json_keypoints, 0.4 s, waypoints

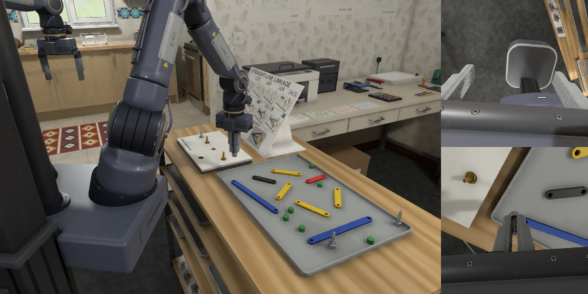R 354 -392 106, -1 -1 -100, -34 -94 1, 7. L 402 192 326, 0 0 -100, 0 -100 0, 110. Base. Camera -544 -484 536, 89 14 -42, 14 -99 -2
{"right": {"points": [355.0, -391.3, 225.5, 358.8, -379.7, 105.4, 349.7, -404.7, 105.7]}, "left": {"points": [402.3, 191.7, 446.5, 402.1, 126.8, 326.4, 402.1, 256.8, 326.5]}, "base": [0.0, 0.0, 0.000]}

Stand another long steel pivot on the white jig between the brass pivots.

{"right": {"points": [491.6, -306.0, 215.3, 494.8, -296.8, 95.3, 487.8, -316.0, 95.3]}, "left": {"points": [402.1, 191.9, 446.4, 402.0, 126.9, 326.4, 402.0, 256.9, 326.4]}}
